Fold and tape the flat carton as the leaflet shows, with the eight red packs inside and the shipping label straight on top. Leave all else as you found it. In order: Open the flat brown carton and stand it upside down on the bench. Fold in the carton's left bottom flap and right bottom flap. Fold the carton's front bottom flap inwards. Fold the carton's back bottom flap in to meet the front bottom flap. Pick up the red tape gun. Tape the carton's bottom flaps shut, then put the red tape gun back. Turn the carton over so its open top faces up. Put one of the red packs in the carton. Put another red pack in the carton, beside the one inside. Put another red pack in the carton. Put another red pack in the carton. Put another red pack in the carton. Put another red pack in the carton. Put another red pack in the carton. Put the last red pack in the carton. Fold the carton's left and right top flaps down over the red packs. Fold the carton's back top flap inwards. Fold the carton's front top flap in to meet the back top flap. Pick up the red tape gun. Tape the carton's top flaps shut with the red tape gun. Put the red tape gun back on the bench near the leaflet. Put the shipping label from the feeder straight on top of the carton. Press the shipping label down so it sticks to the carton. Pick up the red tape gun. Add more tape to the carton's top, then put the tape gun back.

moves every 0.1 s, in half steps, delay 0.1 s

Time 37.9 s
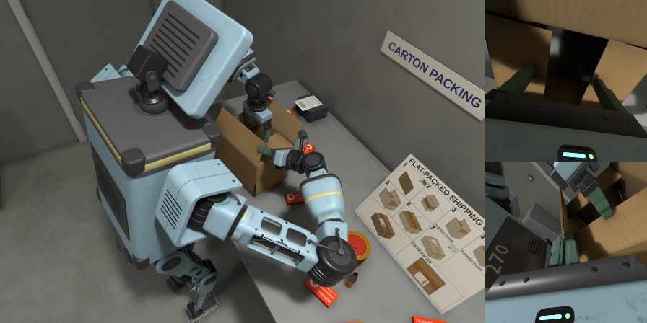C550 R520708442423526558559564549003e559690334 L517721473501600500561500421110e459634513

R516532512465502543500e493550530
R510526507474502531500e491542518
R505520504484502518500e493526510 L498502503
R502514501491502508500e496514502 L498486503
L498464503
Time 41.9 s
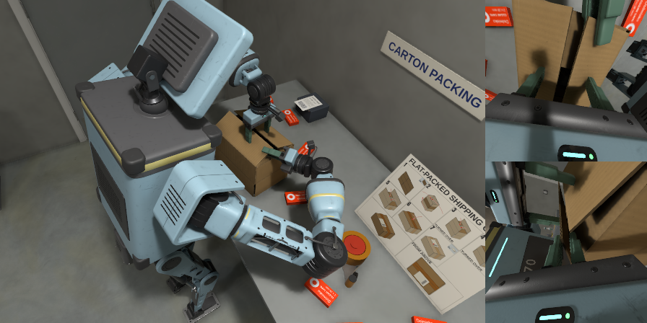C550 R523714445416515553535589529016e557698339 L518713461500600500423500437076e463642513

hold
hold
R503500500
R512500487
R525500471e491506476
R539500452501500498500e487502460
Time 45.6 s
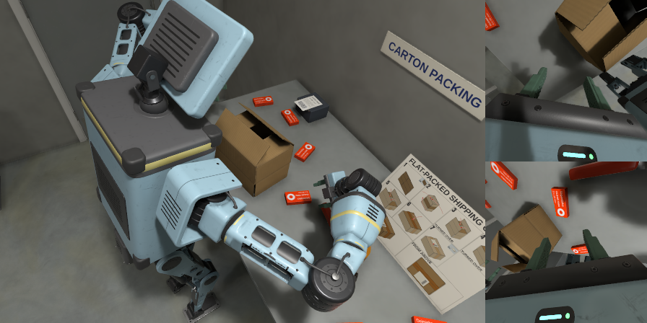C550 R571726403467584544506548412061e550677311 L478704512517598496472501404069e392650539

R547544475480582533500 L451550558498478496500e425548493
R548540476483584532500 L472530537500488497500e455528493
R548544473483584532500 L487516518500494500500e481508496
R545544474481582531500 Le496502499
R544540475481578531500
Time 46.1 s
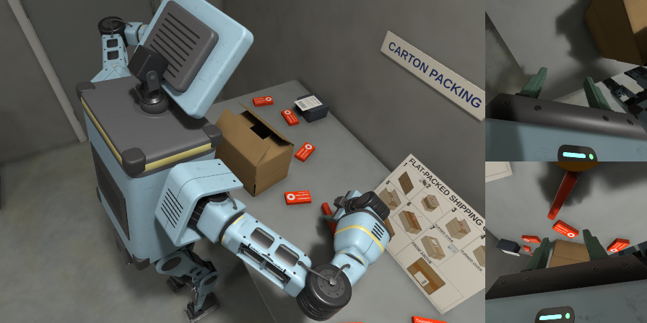C550 R582737397478584550436526428061e548678309 L468714523520598497486500401069e381657538

R540538477484572528500
R529524485488552519500 L502498501
R516518489493532512500
R506508495497516508500
R503502500
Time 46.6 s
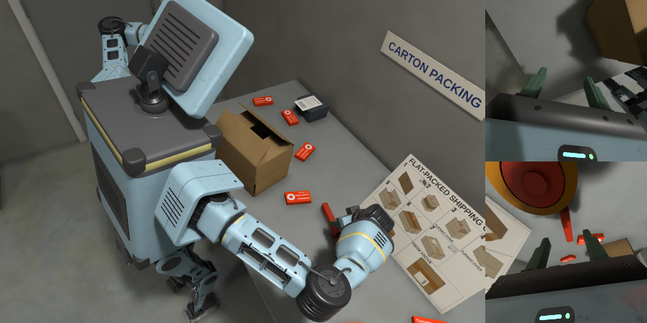C550 R591745392487586549404501472061e548679309 L469713523520598497486500401069e381657538

hold
hold
R498512503
R495528506
R493548512
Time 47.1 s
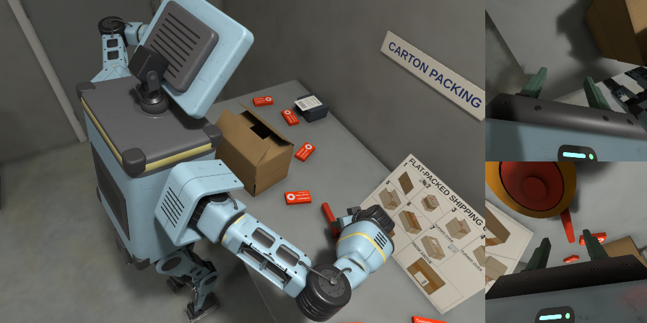C550 R591746392487586549403500474061e548680309 L469713523520598497486500401069e381657538

R492562517e510516517
R492564517
R495556514
R497546510498502499500
R498534509
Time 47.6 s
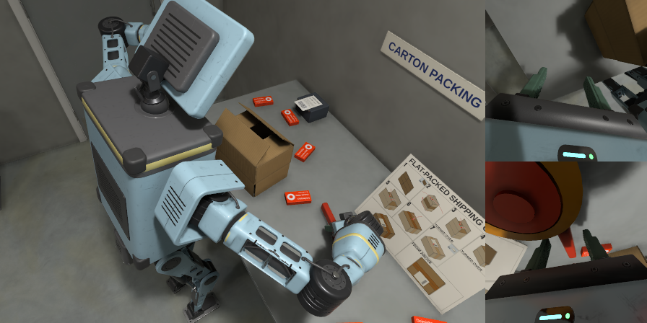C550 R589761396486586549403500474061e550685314 L469713523520598497486500401069e381657538

R499518504
hold
hold
R498500499500500500460
R500500500500500500460
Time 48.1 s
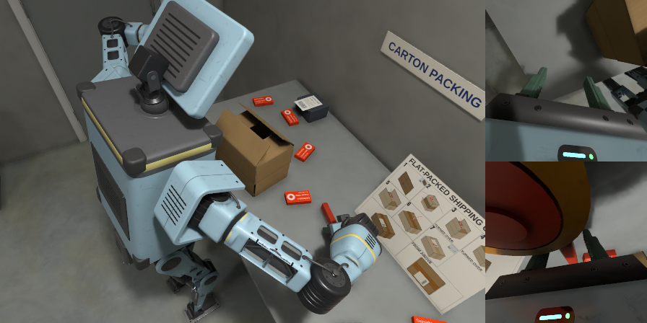C550 R589765397487587548403500475061e551687315 L469713523520598497486500401069e381657538

R500500500500500500460
R500500500500500500460
R500500500500500500468
hold
hold
hold
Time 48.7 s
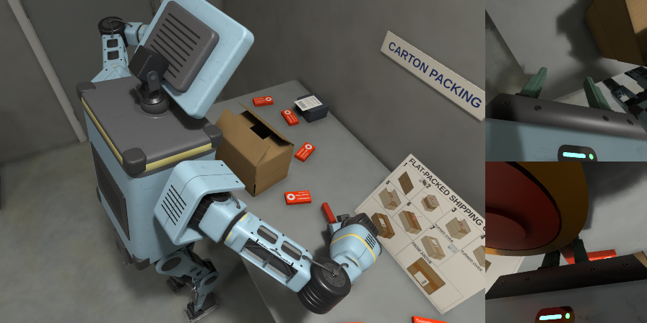C550 R589765397487587548403500475022e551687315 L469713523520598497486500401069e381657538

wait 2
R500480500 L510490490500502500527
R500456500 L523478480500504503500
R503420500 L543458463502508504500
R500400497 L561444446502510507500
R501410498 L576440429503512510500e615430497
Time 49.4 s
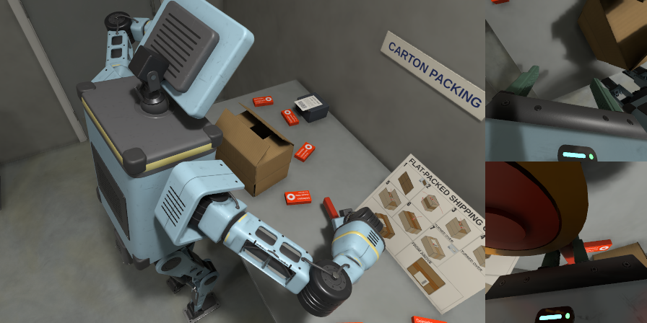C550 R589754397487586549403500475022e550683313 L475707518518598497482501402096e388653539

R500440500 L585446421502512511500e629428485
R500470500 L594458416502514511500e638438474
L597474415503514510500e639452462
L596484412503514510500
L598490411503512510500
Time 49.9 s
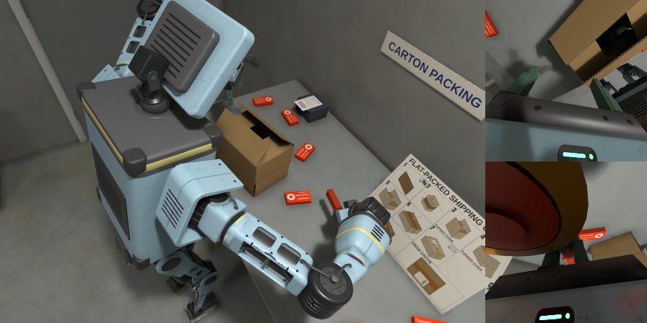C550 R589743397487586549403500475022e549679310 L499696496508600498470501404096e423637534

L591500416503512510500
L582502424502512507500e604496436
L559502445502508504500e573496447
L537500468500504503500e543502467
L515500486e518502486
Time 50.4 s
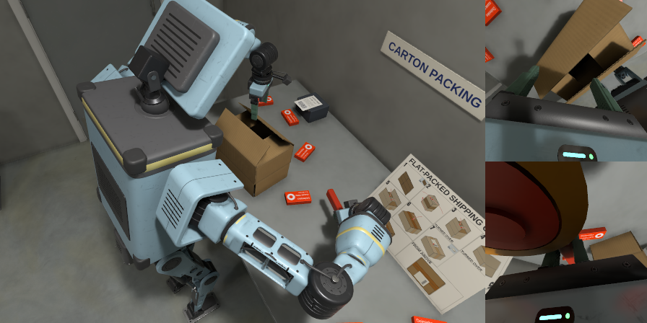C550 R589743397487586549403500475022e549679310 L521695476499600500462500408096e455634517

L504500498
hold
hold
hold
hold
hold
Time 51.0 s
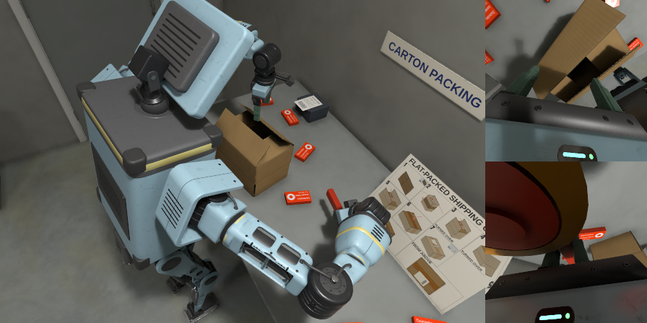C550 R589743397487586549403500475022e549679310 L522695476500600500461500408096e456634516

hold
L497500500
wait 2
L500500500
B500501499
B499504496
B498508492
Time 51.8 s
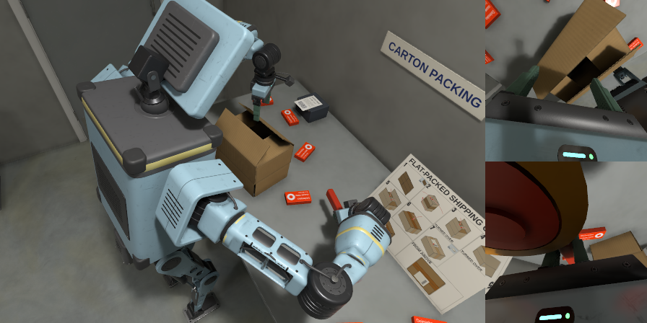C550 R589743397487586549403500475022e549679310 L521695476500600500461500408096e456634516

R499496502497500498500 B496513488
R497496500 B495517483
B495521479
B494525476
B494528473
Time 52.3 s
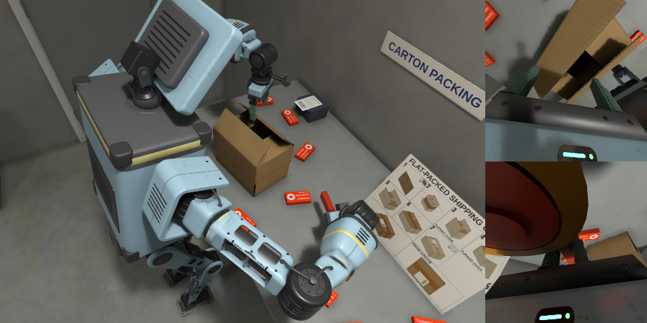C550 R581743393490587549402500481022e538679310 L518695476500600500456500410096e455634520

B493531470
B492533468
B492535466
B492536464
B491538462
